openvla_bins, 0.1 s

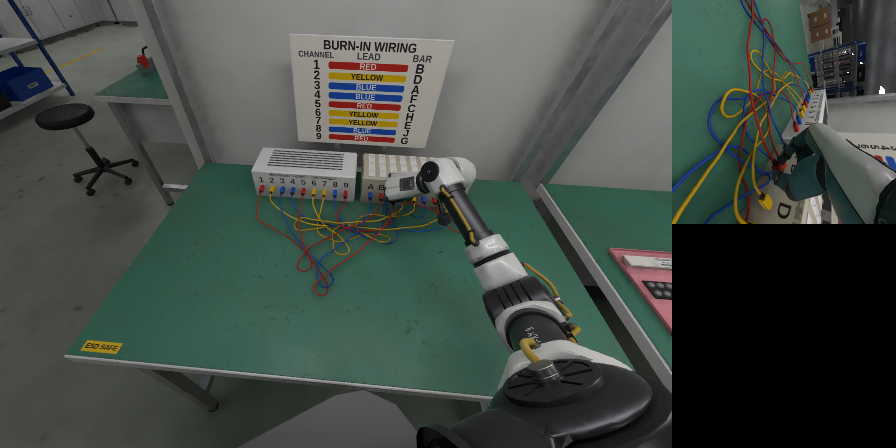R 172 -75 823, 2 13 99, -100 0 2, 0, tips 18 37 123, 18 59 124, 7 45 63, -10 43 56, -22 42 51. Base. Head -25 44. Camera 1435, 2 -69 -73

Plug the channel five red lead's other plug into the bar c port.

128 129 132 129 129 131 0 128 128 128 128 128 128 128 128 128 128 128 128 128 128 128 128 128 128 128 128
